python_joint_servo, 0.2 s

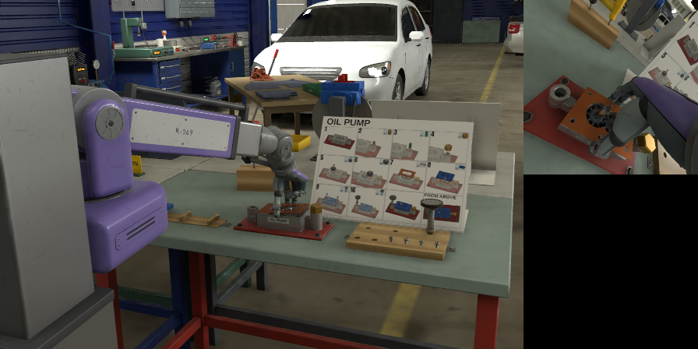R joints 21 75 67 17 -42 -25, 653 -174 57, -2 4 -100, 100 -7 -2, 76, tips 15 -9 122, 23 82 123, 4 82 123, -9 31 78, -19 32 71. Torso joints 659. Base. Camera -775 -639 563, 90 34 -27, 34 -94 -3
arm.servo_j([0.365, 1.313, 0.067, 0.295, -0.735, -0.441])
arm.gripper.move(0.076)
arm.move_thumb(0.015, -0.009, 0.122)
arm.move_index(0.023, 0.082, 0.123)
arm.move_middle(0.004, 0.082, 0.123)
arm.move_ring(-0.009, 0.031, 0.078)
arm.move_little(-0.019, 0.032, 0.071)
torso.move(0.659)
base.move(0.000, 0.000, 0.000)

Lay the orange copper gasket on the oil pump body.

arm.servo_j([0.365, 1.303, 0.067, 0.298, -0.726, -0.446])
arm.gripper.move(0.061)
arm.move_thumb(0.015, -0.006, 0.122)
arm.move_index(0.022, 0.078, 0.123)
arm.move_middle(0.004, 0.080, 0.123)
arm.move_ring(-0.008, 0.031, 0.078)
arm.move_little(-0.018, 0.032, 0.071)
